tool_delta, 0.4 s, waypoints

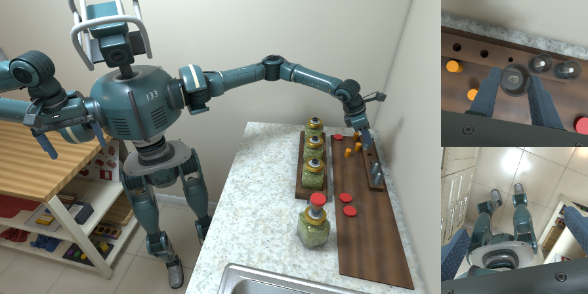R -408 366 520, 0 100 0, -96 0 -29, 110. L 476 610 768, 46 88 -12, -27 0 -96, 33. Base. Camera 761, -7 61 79, 99 11 0

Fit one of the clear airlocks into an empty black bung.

R500500500 L404511364503499494489 B500500500
